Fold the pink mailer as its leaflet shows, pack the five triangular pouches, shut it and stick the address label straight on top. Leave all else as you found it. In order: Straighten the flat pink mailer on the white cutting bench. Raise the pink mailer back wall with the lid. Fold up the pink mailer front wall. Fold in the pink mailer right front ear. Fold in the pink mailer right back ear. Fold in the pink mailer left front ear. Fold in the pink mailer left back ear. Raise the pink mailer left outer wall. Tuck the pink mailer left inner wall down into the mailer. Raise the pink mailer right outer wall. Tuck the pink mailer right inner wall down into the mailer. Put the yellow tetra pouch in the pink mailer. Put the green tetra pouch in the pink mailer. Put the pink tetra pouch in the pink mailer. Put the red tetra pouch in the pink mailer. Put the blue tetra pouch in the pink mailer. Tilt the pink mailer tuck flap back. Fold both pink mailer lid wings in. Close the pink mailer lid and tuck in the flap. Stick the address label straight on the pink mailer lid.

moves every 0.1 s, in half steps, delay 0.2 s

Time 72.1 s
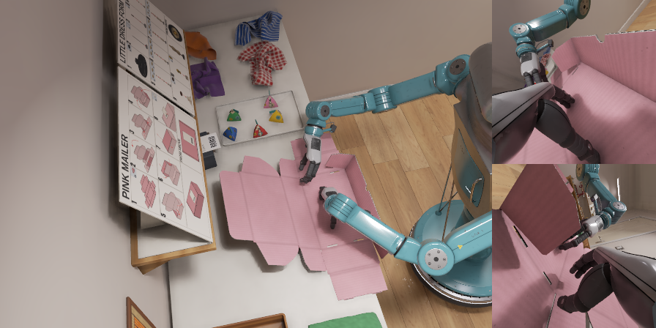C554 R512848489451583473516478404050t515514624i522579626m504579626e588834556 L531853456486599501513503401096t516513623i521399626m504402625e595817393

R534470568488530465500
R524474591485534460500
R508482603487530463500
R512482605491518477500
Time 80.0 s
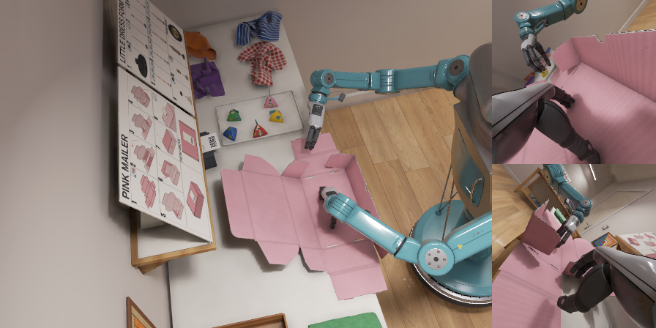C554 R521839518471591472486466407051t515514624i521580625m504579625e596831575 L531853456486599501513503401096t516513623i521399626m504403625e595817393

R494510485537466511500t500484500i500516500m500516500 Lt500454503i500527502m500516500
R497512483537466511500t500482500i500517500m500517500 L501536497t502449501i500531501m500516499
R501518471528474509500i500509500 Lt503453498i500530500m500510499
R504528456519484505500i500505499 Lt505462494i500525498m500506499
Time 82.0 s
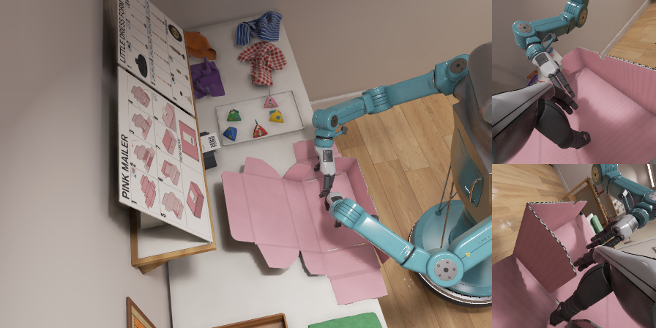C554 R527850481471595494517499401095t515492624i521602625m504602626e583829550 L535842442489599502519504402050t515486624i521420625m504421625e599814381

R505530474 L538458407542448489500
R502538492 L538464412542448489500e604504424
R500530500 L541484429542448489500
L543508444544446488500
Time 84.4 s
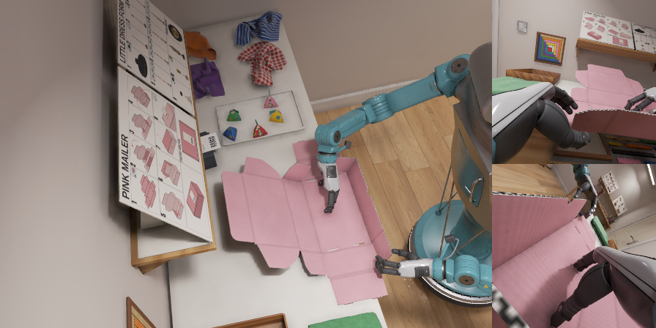C554 R529854469474596493517498402096t513490623i519601626m504601626e582830542 L570847410445552566583526549050t515486624i521420625m504421625e685841368

Rt502509502
Ri501496501 L497502499
Rm500499500
Rt502508502i501497501 L495502499
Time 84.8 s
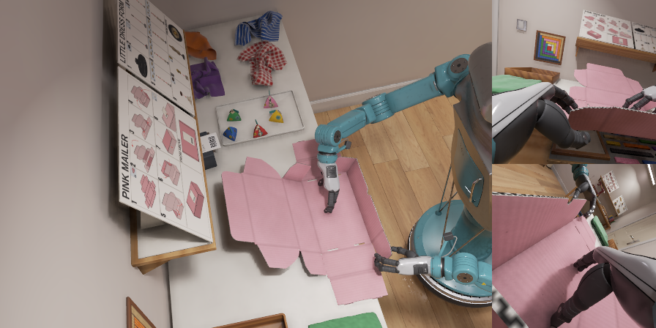C554 R529854469474596494517498401096t513490624i519601626m504600626e582829542 L570847411445552566583526549050t515486624i521420625m504421625e684842368

Rt502506502m500501500
Rt502505502i502498501
Rt502504502
Rt502504501i502499500m500501500
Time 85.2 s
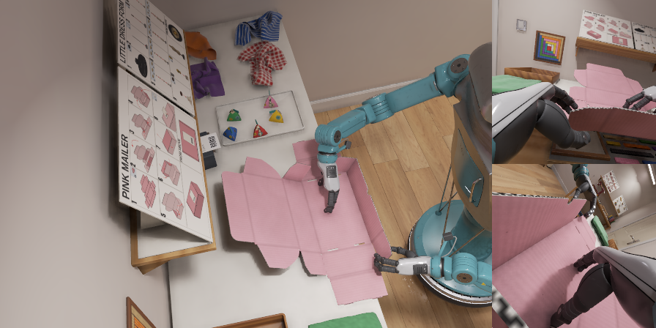C554 R529854469474596494517498401096t513490624i519602625m504600626e582829542 L570847411445552566583526549050t515486624i521420625m504421625e684842368

Rt502508502i501497501m500499500
R498528504t502509503i501496501 L497502495
R498530504t502508503 L496504481
R498532504t502506502i502497501 L488506472499502498500
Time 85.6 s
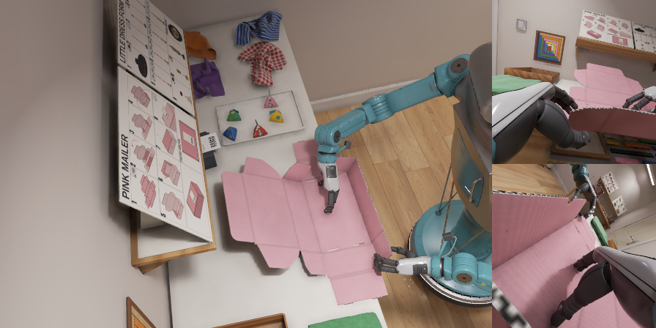C554 R529854469474596493517497402095t513490623i519601626m504601626e582830542 L570847411445552566583526549050t515486624i521420625m504421625e684842368

Rt502505502m500501500 L467506480499504498500
Rt502504502i502498501 L445504493497506499500
L435504504497508499500
L434504507498510497500
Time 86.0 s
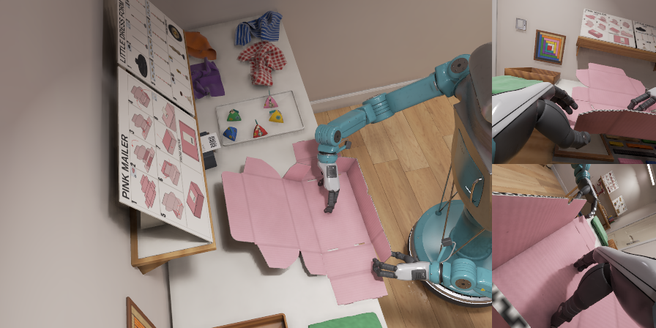C554 R529854469474596493517498401095t513491624i519602625m504600626e582830542 L567848407446552566584526548050t515486624i521420625m504421625e681839364

Rt502508502i502496501m500499500 L437502512497512495500
Rt502513503i501494502m500498500 L440500520497512495500
L446502530497512495500
Rt502510503i502496501m500499500 L451502539497512495500
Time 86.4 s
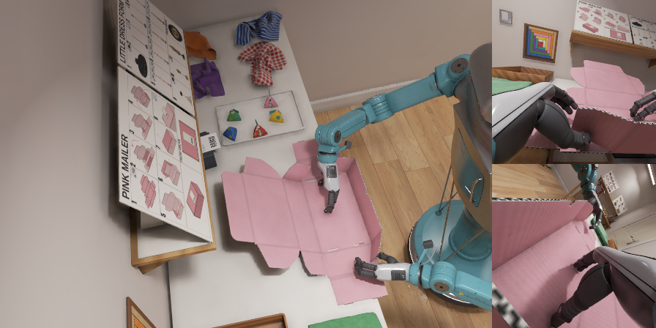C554 R529854469474596494517498401096t513490624i519601626m504601626e582830542 L554848409452554569588525541051t515487624i521420625m504421625e665837359

Rt503507502i502497501m500501500 L458500546494512494500
R497534502t503505502i502497501 L466500553494514494500
Ri502498501m500502500 L478502557494514494500t501498500
Rt502504502 L488502558492516495500
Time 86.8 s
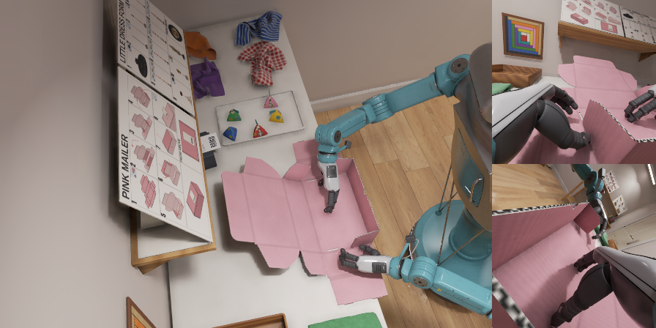C554 R529854469474596494517498401095t513491624i519602625m504599626e582830542 L545848417461558571592523531051t515487624i521420625m504421625e651837359

L500504558490520494500
Rt502506502i501498501 L509504558489524493500
Rm500499500 L522504552483528491500t501501501
L527504542483528491500
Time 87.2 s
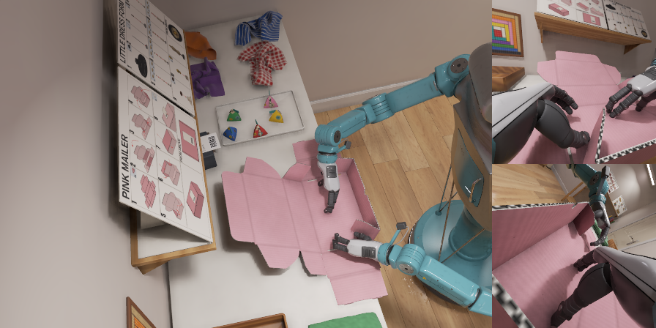C554 R529854469474596493517497402096t513491623i519601626m504601626e582830542 L543848429473564572596521518049t515484624i521420625m504421625e641838363

L519502524490518494500
Rt502505502 L503500501497504499500t501502500
Rm500501500 L483496464504490500500
Ri502498501 L470492434509482499500
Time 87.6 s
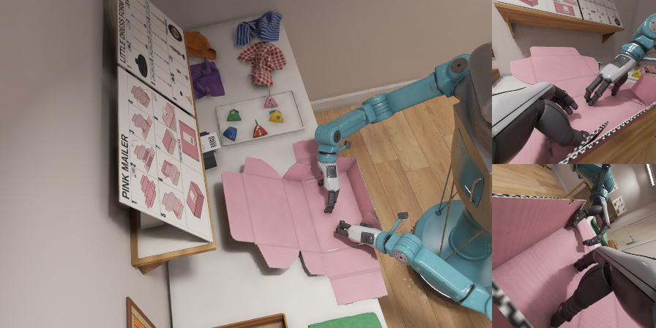C554 R529854469474596493517498402096t513490624i519602625m504600626e582830542 L549849438488572568599517499049t515484625i521420625m504421625e635834362

Rt502504502 L471488420508482498500
Rt503506502i502498501 L476490417504486495500
Rt503511503i502495501m500498500 L481490414502492492500t499500499
Rt502512503 L485492413501498490500
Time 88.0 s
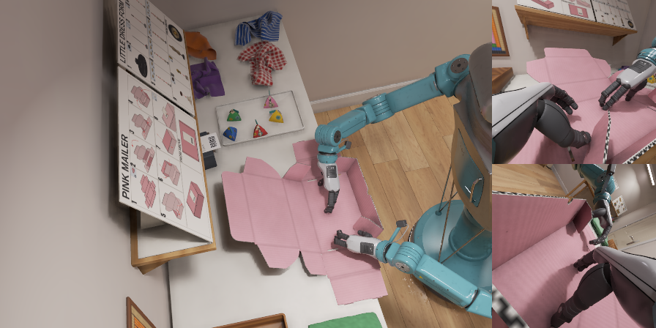C554 R529854469474596493517498401096t513490623i519601626m504601626e582830542 L545847427482569570598516509050t516486625i521420625m504421625e638831359

Rt502510503 L483492413500500488500t499500500
Rt502508502i501496501 L476490417502496485500
Rt503506502i502497501m500501500 L454492427510486473500e462476502
Rt503505502 L434494440516476460500
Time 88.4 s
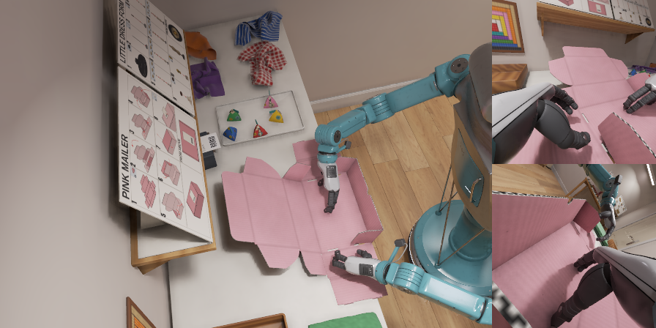C554 R529854469474596493517498401096t513490624i519602625m504599626e582830542 L542844409484570570599510512050t515486624i521420625m504421625e640823353

Rt503504502i502498501m500502500 L422494444518470452500
L424502450517472455500
Rt502503501i502499500 L426526470510482473500
L435546492
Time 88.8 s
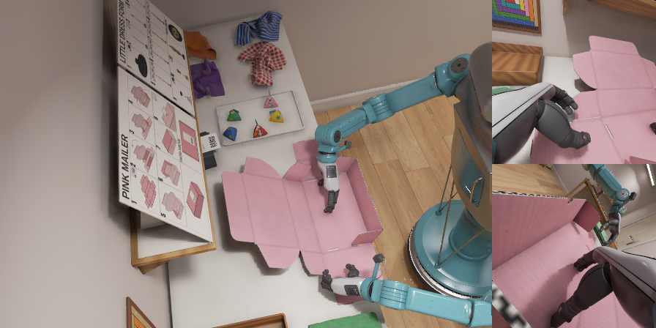C554 R529854469474596493517498401096t513490624i520602625m504600626e582829542 L530842395492565575595482526050t515486625i521420625m504421625e628819356

Rt502504502 L455542518499498498500
Rt502504502 L474524534
L484512544
L488506547
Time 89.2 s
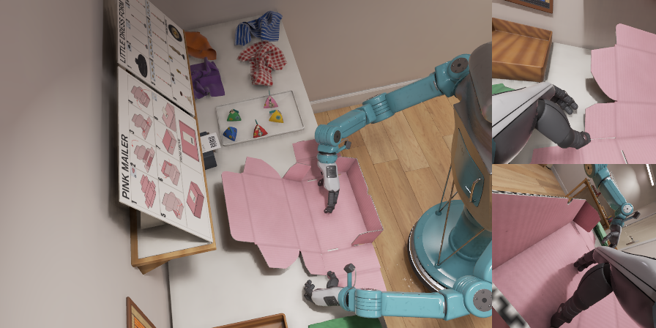C554 R529854469474596493517497402096t513490623i520602625m504601626e582829542 L518847393494562578590469532050t515486625i521420625m504421625e615819365

L491504540
L499500529500502500500
L521496515501512502500
Rt503505502i501498501 L540492504500522504500
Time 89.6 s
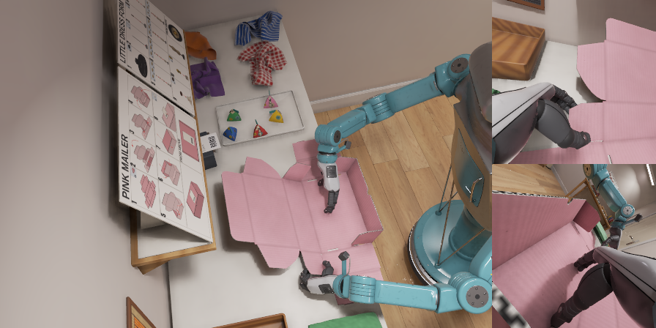C554 R529854469474596493517497401096t513490623i520602625m504601626e582829542 L516848402493563577590470532050t515486625i521420625m504421625e613820368

L545484501494526510500
L545480508485526518500
L539482514479532527500i500501500e534494471
Rt502504502 L531488517473538533500
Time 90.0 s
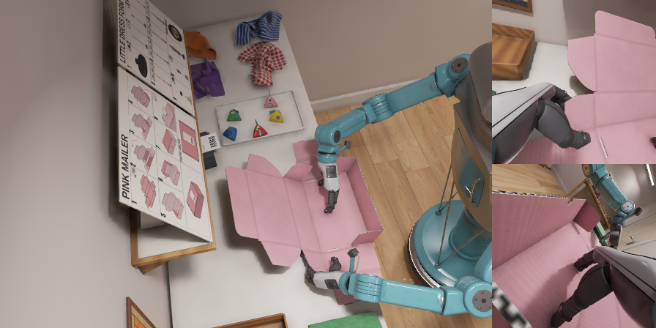C554 R529854469474596493517497402096t513490623i519602625m504601626e582829542 L523845404501564577594474521051t515486625i521420625m504421625e617821364

Rt503503502i502499501 L523492519470540536500i500503500
L518494522470540536500
L514494524472540535500
Rt503506502i502498501 L510496524472540535500
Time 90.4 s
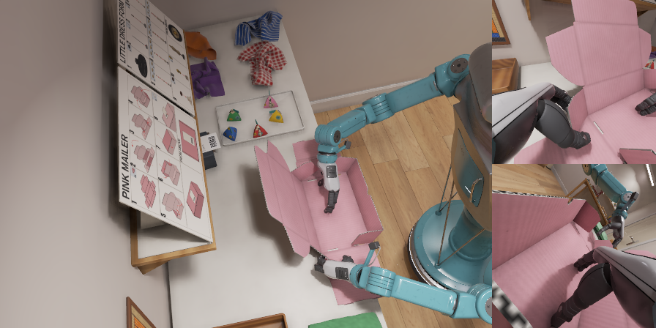C554 R529854469474596493517497402096t512490623i519602625m504601626e582830542 L531842407501578563600499499051t515486625i521420625m504421625e623820360

L502500527470540536500
L494502529470540536500
Ri502497501m500499500 L489504528470540536500i501501500
Rt503507502 L488504526470540536500
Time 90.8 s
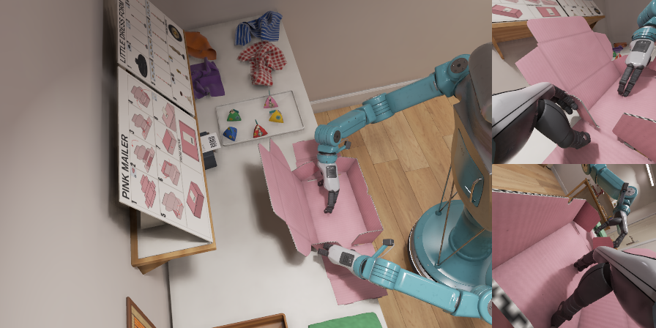C554 R529854469474596493517497402096t513490623i519602625m504601626e582830542 L533842412494589545592522468050t515486625i521422625m504421625e624821359

Rt503511503i502494502m500498500 L484508524469538535500i501499501
Rt503510503i502495501 L479512524469538535500
Rt503508502i502496501m500499500 L477514523470540536500i500499500
Rt503509502 L475514520470540536500
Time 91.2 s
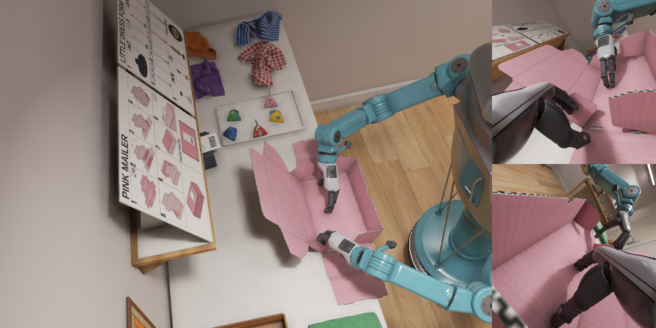C554 R529854469474596493517498401096t512490623i519602625m504600626e582829542 L531842417479594528570534438049t515486625i521422625m504421625e621822362

L472518519469538537500
Rt503507502i502496501m500501500 L470522520469540537500i500499500m501499501
Rt503506502i502497501 L467528520469540535500
Rt503505502i502498501m500502500 L465530516472536531500m500498501
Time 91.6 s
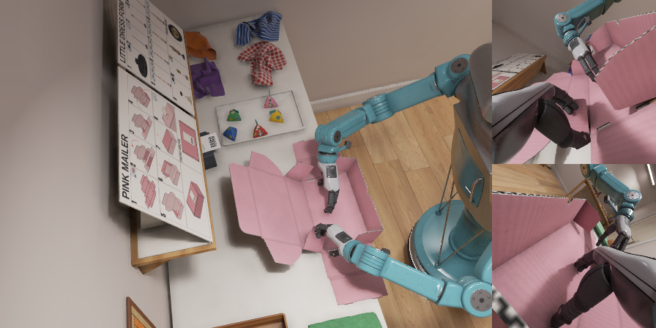C554 R529854469474596493517498401096t512489623i519602625m504600626e582829542 L525844421460590517539533414050t515486625i521421626m504422625e616824367

L476520510482520520500
Rt503504502 L495504499496504505500
Rt503508502i501496501m500499500 L522480478511486487500
Rt503512503i501493502m500497500 L537466457521472473500
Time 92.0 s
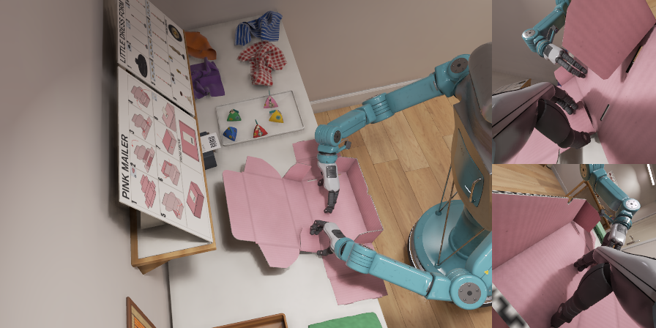C554 R529854469474596493517498401096t512490623i519602625m504601626e582830542 L519849424444582512511522403050t515486625i522421626m504421626e612825372

Rt503512503 L535470435526468470500
Rt503509503i502494502m500499500 L528484425525470471500e540480458
Rt503506502i502496501 L533490427517478478500
R498532504t503505502i502497501m500501500 L543488435511486487500m500501500
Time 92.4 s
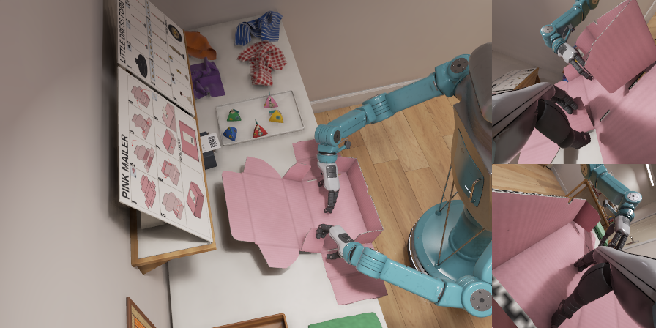C554 R529854469474596493517497402095t512491623i519602625m504600625e582830542 L526843416455588515530530409051t515486625i522421626m504420626e618823365

Rt503505502i502498501 L553490440505494492500
Rt503507502i502498501m500501500 L555488451
Rt503511503i502495501m500499500 L534494471
Rt503512503i502494502m500498500
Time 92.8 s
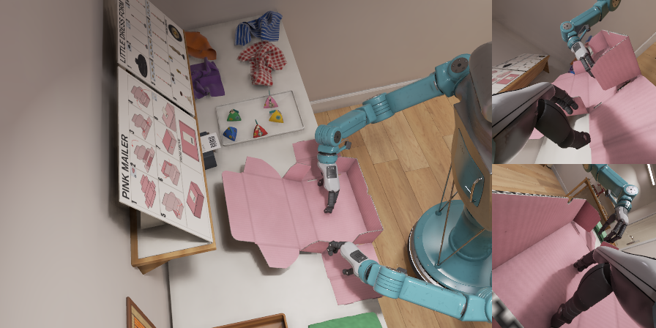C554 R529854469474596493517498401096t512490623i519601626m504600625e582829542 L536840402463591518544534417050t515486625i522421626m504420626e629819356

Rt503509502i502495501m500499500 L497504499
Rt503507502i502497501
Ri502498501m500501500
Rt503507502 L522514498494504506500
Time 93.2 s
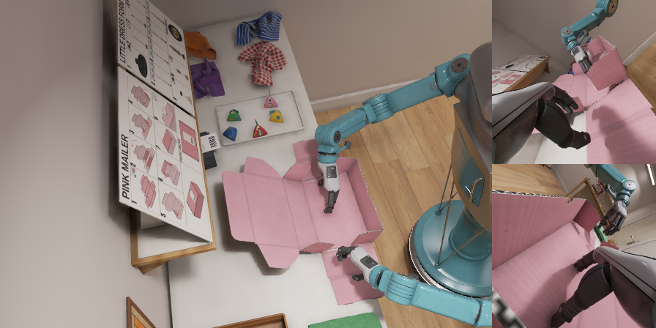C554 R529854469474596493517498401095t512490623i519601626m504599625e582829542 L541839398463591518543534417050t515486625i522421626m504421626e633818353

Rt503506502i502499501m500502500 L564532499489508516500
Rt503505502 L598542500484512524500
Rt503504501i502499500 L606544502482514525500e614446460
Rt503503501 L597540503485514521500e594422467
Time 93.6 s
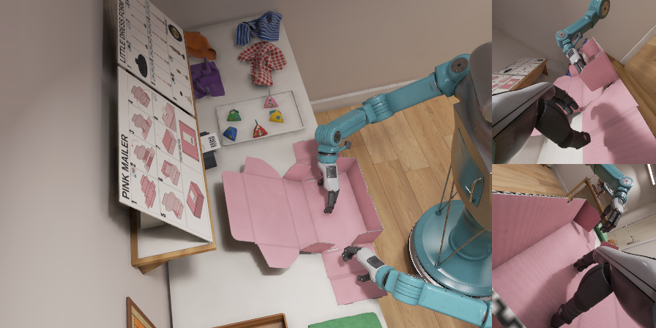C554 R529854469474596494517498401096t512490623i519602625m504600625e582829542 L547841398458590515539533414050t515486625i522421626m504421626e641817350

Rt503507502i502497501m500499500 L583536502487514517500e572410476
L574534503487512517500e542398484
Rt503506502i502498500 L550556502484510519500
Ri502499500 L520584502479510524500
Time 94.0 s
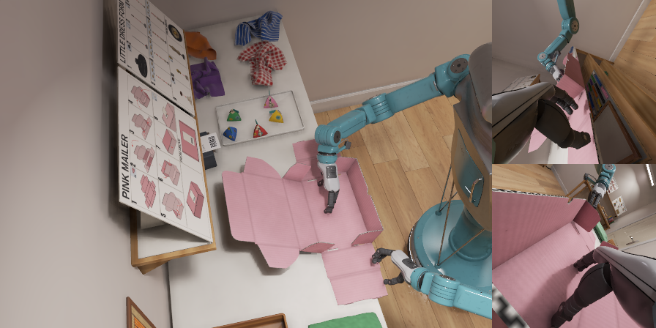C554 R529854469474596493517497402096t512490623i519601626m504601625e582830542 L568849398445583510525528407050t515486625i522421626m504421626e662802343

Rt503505502m500501500 L477580497483508526500
Rt503505502i502500500 L444556492488504526500
L445508493497510518500e491570517
Rt503510503i502497501m500499500 L467464496505518509500
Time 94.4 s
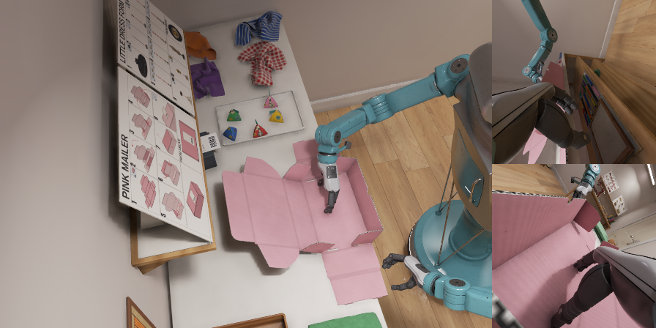C554 R529854469474596493517498401096t512489623i519601626m504600625e582830542 L572862398432573504515520403050t515486625i522421626m504421626e665803343

Rt503515504i502493502m500497501 L477440500514530503500m500500499
Rt503517504i502492502m500496500 L472438503520540502500
Rt503514503i502493502m500497500 L463440508526540501500m499499499
Rt503511503i502495501m500499500 L458444516531536498500m498499500
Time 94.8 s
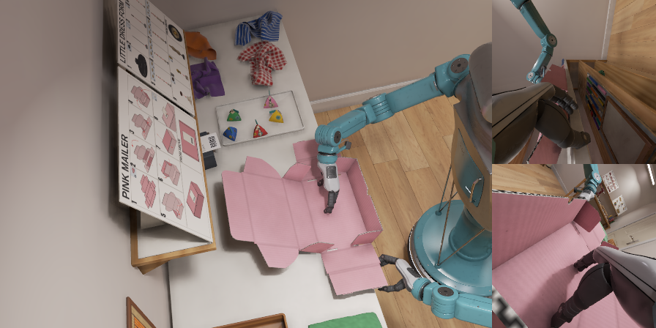C554 R529854469473596493517498401096t512490623i519601626m504601625e582829542 L564858398426566515500523403050t515486625i522421626m505421626e663814346

Rt503508502i502497501m500501500 L452450524531530493500
Rt503507502i502498501m500502500 L450456530524522490500
Rt503506502 L448464534515512486500m499499500
Rt503505502i502499501m500502500 L446472539504502484500e434494518
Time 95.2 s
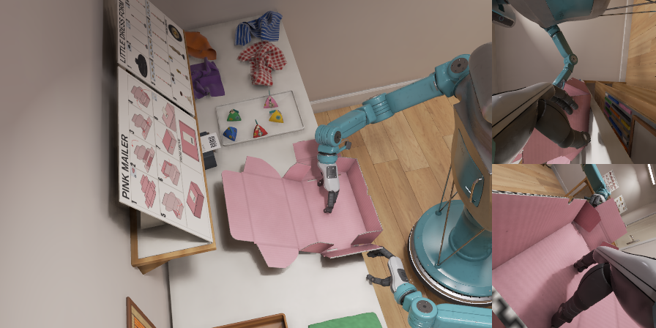C554 R529854469473596494517498401094t512490623i519600626m504598625e582829542 L557846402435560547475542413050t515486625i522421626m504421625e649826352

Rt503504501i502499500 L448482545494494482500m500498500e446484511
Rt503506502i502498501 L451490550486486480500
Ri502498501 L459500560475480478500
Rt503506502i502499501 L466508564468476477500m500498501
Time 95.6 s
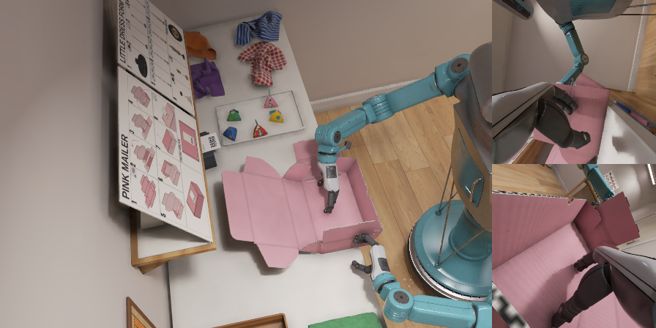C554 R529854469473596494517498401096t512490623i519601626m504601625e582829542 L547839411444564552477548416050t515486625i522421626m503421625e634826357

L478510548475482485500
Rt503507502i502496501m500499500 Li500494501
Rt503505502i502497501 Li499492501
Rt503504502i502498501m501500500 Li499490501
